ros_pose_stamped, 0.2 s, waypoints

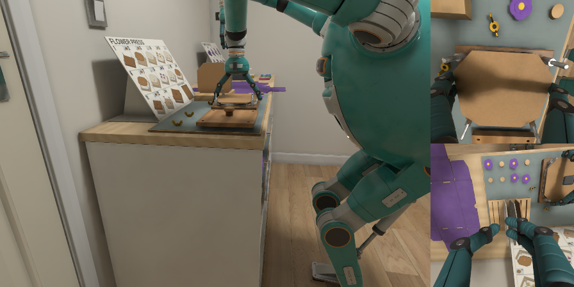R 527 -272 1032, 0 0 -100, 0 100 0, 9, tips 0 -13 144, 12 13 145, -12 14 145. L 450 -53 842, 0 -1 -100, -100 -1 0, 126, tips 0 85 140, 12 -82 142, -12 -82 142. Base. Camera 294 923 1016, 23 -91 -34, -97 -23 -4
right_pose: {position: {x: 0.5269, y: -0.2716, z: 1.0315}, orientation: {x: -0.001, y: -1.000, z: -0.002, w: 0.001}}
right_gripper: {position: 0.0090}
right_thumb: {thumb_x: 0.0000, thumb_y: -0.0127, thumb_z: 0.1441}
right_index: {index_x: 0.0115, index_y: 0.0128, index_z: 0.1454}
right_middle: {middle_x: -0.0115, middle_y: 0.0139, middle_z: 0.1454}
left_pose: {position: {x: 0.4496, y: -0.0532, z: 0.8425}, orientation: {x: 0.709, y: -0.705, z: 0.004, w: 0.005}}
left_gripper: {position: 0.1261}
left_thumb: {thumb_x: 0.0000, thumb_y: 0.0845, thumb_z: 0.1404}
left_index: {index_x: 0.0115, index_y: -0.0823, index_z: 0.1417}
left_middle: {middle_x: -0.0115, middle_y: -0.0818, middle_z: 0.1417}
base: {forward: 0.0000, left: 0.0000, turn_left: 0.000}

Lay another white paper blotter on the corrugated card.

right_pose: {position: {x: 0.5606, y: -0.2717, z: 1.0113}, orientation: {x: -0.001, y: -1.000, z: -0.001, w: -0.001}}
right_gripper: {position: 0.0066}
right_thumb: {thumb_x: 0.0000, thumb_y: -0.0121, thumb_z: 0.1438}
right_index: {index_x: 0.0115, index_y: 0.0115, index_z: 0.1456}
right_middle: {middle_x: -0.0115, middle_y: 0.0125, middle_z: 0.1456}
left_pose: {position: {x: 0.4499, y: -0.0531, z: 0.8424}, orientation: {x: 0.709, y: -0.705, z: 0.004, w: 0.005}}
left_thumb: {thumb_x: 0.0000, thumb_y: 0.0800, thumb_z: 0.1418}
left_index: {index_x: 0.0115, index_y: -0.0793, index_z: 0.1432}
left_middle: {middle_x: -0.0115, middle_y: -0.0795, middle_z: 0.1427}
base: {forward: 0.0008, left: 0.0003, turn_left: 0.000}
